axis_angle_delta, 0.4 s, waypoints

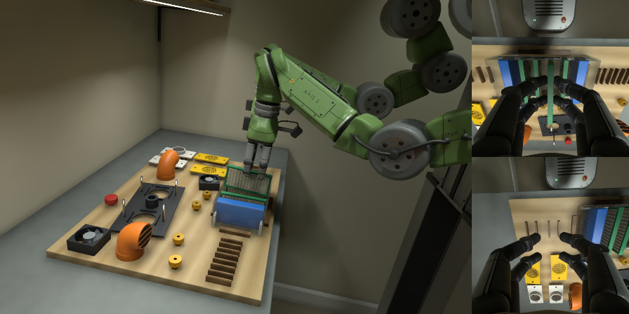R 410 -197 137, 0 0 -100, 3 100 0, 29, tips 18 -22 146, 18 23 147, -18 23 147, -18 -23 146. L 396 10 139, 4 0 -100, 3 100 0, 5, tips 18 10 147, 18 -10 147, -18 -10 146, -18 11 146. Base. Camera 352 730 473, 12 -91 -39, -98 -17 10

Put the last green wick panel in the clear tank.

right position: 0.0 -0.1 0.0; rotation: 0.84 0.54 0.07 0.5; gripper: 2.9; thumb: 0.0 0.0 0.0; index: 0.0 0.0 0.0; middle: 0.0 0.0 0.0; ring: 0.0 0.2 0.0
left position: 0.3 0.0 -2.3; rotation: 0.04 1.00 -0.01 4.1; gripper: 0.0; thumb: 0.0 -1.2 -0.5; index: 0.0 1.7 -0.8; middle: 0.0 1.6 -0.7; ring: 0.0 -1.6 -0.7
base: 0.0 0.0 0.0
